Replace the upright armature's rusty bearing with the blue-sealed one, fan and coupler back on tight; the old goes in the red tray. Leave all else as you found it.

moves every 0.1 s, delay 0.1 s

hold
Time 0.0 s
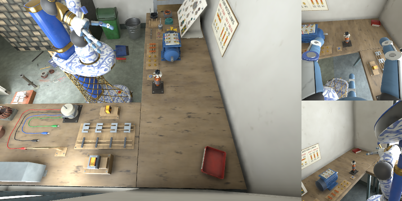C559 R434613406578558477451533419142t500418647i571541647m429541647e381573502

Re504501500
Re510502500
hold
hold
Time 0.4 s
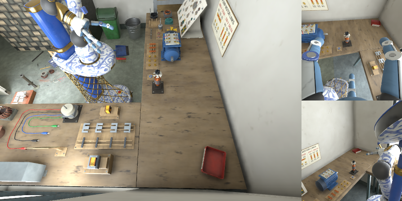C559 R433613406578558477451533419142t500418647i571541647m429541647e383574502

hold
hold
hold
B502500498
B508498490
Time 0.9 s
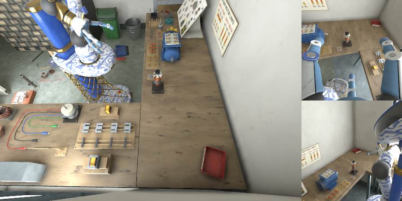C559 R434613406578558477451533419142t500418647i571541647m429541647e383574502

B518496479
B527493469
B535491461
B539490455
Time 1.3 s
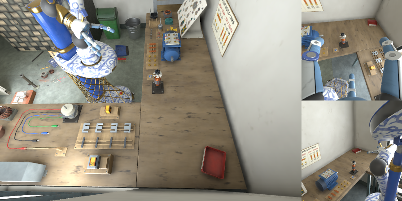C559 R435613400577558473448533421142t500418647i571541647m429541647e391574496

B541490452
B541489452
B538490456
B533491462
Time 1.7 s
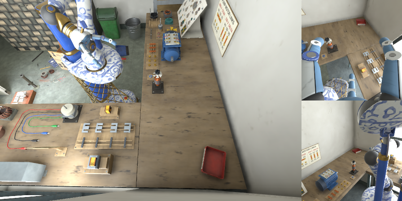C559 R438613375572558462436533430142t500418647i571541647m429541647e408574479

B525494471
B517496480
hold
hold
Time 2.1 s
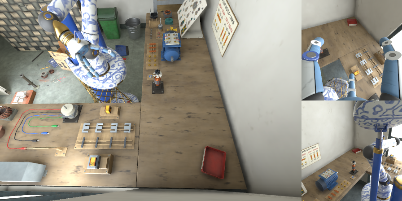C559 R438613359568558455430533437142t500418647i571541647m429541647e418574466

hold
hold
hold
hold
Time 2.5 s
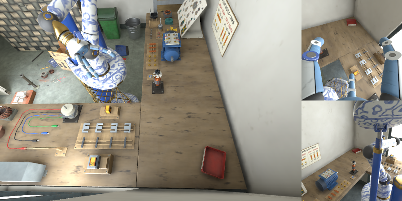C559 R438613359568558455430533437142t500418647i571541647m429541647e418574466

Rt500504500i495497500m505497500
Rt500509501i489494502m511494502
Rt500527506i474485506m526485506
Rt500528505i473485504m527485504
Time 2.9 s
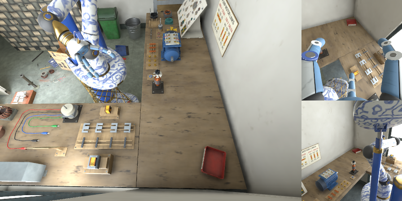C559 R438613359568558455430533437141t500421647i568539647m432539647e418574466

Rt500524502i477487501m523487501
Rt500514499i486492498m514492498
Rt500511498i490494497m510494497
Rt500512496i491495496m509495496
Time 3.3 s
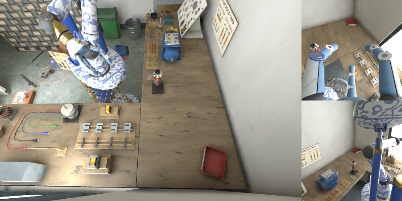C559 R438613359568558455430533437078t500451652i540523651m460523651e418574466

Rt500511496
hold
hold
hold
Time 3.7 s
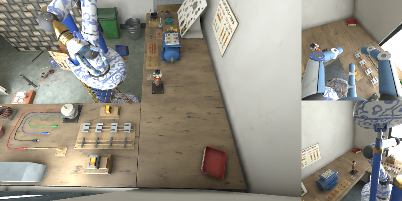C559 R438613359568558455430533437053t500466647i530517647m470517647e418574466

R500501499
R499507497502502501500
R497517494506504502500e494495493
R496528491510505503500e487491488
R500533494513504504500e482490486
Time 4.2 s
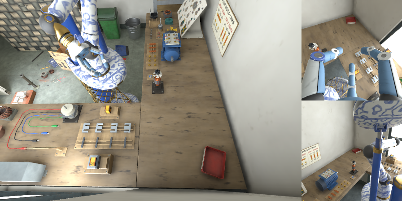C559 R437617358566561455428535440052t500466647i529517647m471517647e417573464

R509525501512500505500e480492490
R516513509509496505500e479494494
R520508513508493504500e477494495
R522507514508492505500e476494492
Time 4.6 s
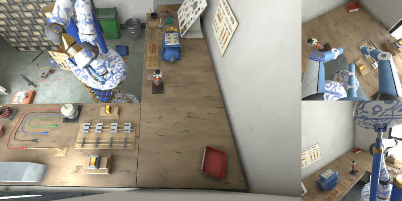C559 R441628359561572467425539447052t500466647i529517647m471517647e408569459

R525508515508491506500e476494488
R527508516507491507500e477494485
R527509517506491508500e479494482
R528509518505491509500e483495479
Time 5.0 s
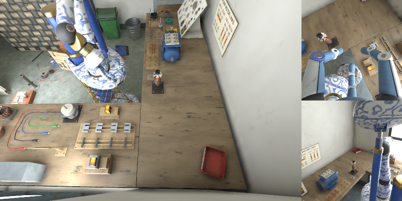C559 R451632366557580483428539442052t500466647i529517647m471517647e398566454

R530509518504491509500e487495476
R532510519502491509500e491496475
R532510519500491509500e496497476
R533509520499491508500e501498477
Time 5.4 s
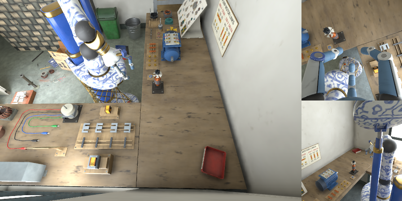C559 R464636374547588495431532435052t500466647i529517647m471517647e392564444

R533508522498492507500e505498480
R532508523496492506500e508499483
R531507523495492505500e510499485
R530506523495493504500e512500488
